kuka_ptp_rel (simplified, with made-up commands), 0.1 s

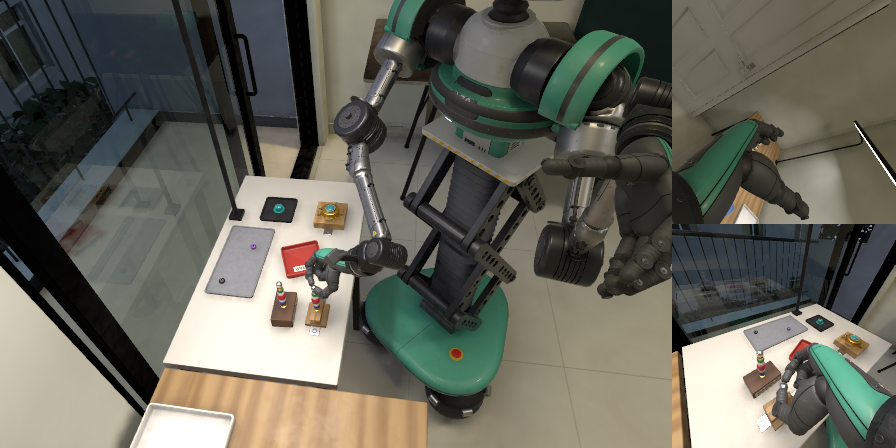R joints 60 -8 -80 54 18 -111 169, 530 2 108, 52 -9 -85, -18 -98 0, 2, tips 18 33 107, 19 57 108, 7 43 69, -10 41 61, -22 40 55. L joints 44 23 24 129 15 -94 105, 476 416 612, 95 -30 6, -30 -90 31, 96, tips 15 12 123, 21 -106 124, 4 -106 125, -13 -107 122, -28 -104 102. Torso joints 348. Camera 821 504 912, -41 -56 -72, -78 62 -4

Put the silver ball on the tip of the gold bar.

R: PTP_REL {A1 -0.01, A2 0.04, A3 0.00, A4 0.07, A5 0.00, A6 -0.03, A7 0.01}
R: GRIP(0.5)
R: SET_index({index_x -0.1, index_y 1.5, index_z 0.3})
